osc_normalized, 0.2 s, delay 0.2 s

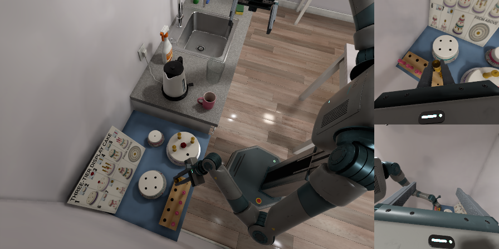R 549 -43 756, -25 96 -11, 97 25 0, 128. L 538 492 202, 42 48 -77, 75 -66 0, 23. Base. Camera 442 592 1196, 20 -37 -91, -86 -51 2

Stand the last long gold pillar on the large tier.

[0.000, 0.000, 0.000, 0.000, 0.000, 0.000, -1.00, 0.052, -0.257, 0.007, -0.002, -0.003, -0.076, 0.76, 0.000, 0.000, 0.000]
